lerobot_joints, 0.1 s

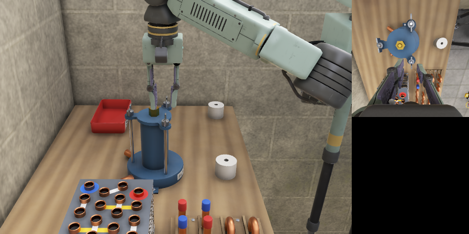R joints -77 110 67 97 -115 -109 58, 644 181 234, 0 0 -100, -100 -5 0, 32. Torso joints 618. Base. Camera 564 933 568, 6 -89 -45, -100 -7 0
{"j1.pos": -76.6, "j2.pos": 110.4, "j3.pos": 66.7, "j4.pos": 96.9, "j5.pos": -114.6, "j6.pos": -109.0, "j7.pos": 58.3, "grip.pos": 26, "t1.pos": 617.8, "forward.pos": 0.0, "left.pos": 0.0, "turn_left.pos": 0.0}

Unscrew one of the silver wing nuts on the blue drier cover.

{"j1.pos": -77.5, "j2.pos": 108.5, "j3.pos": 68.4, "j4.pos": 100.0, "j5.pos": -113.1, "j6.pos": -106.7, "j7.pos": 58.2, "grip.pos": 17, "t1.pos": 617.1, "forward.pos": 0.0, "left.pos": -0.1, "turn_left.pos": 0.0}
